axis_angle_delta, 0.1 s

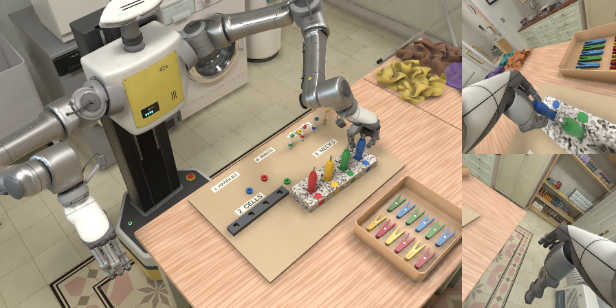R 553 -453 249, 0 0 -100, 98 -17 0, 104, tips 9 -10 133, 25 112 135, 7 113 135, -11 113 131. L 729 326 109, 0 -2 -100, -67 -74 1, 19, tips 15 -26 134, 17 -76 135, 7 -47 77, -11 -44 68. Base. Camera 1128 -572 1076, -51 45 -73, 70 71 -6

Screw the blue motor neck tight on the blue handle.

right position: 0.0 0.0 0.0; rotation: 0.99 0.11 0.06 0.1
left position: 0.0 0.0 0.1; rotation: 0.04 0.02 1.00 27.5; gripper: 1.9; thumb: 0.0 0.1 0.0; index: 0.0 0.0 0.0; middle: 0.0 0.0 0.1; ring: 0.0 0.0 0.0
base: 0.0 0.0 0.0
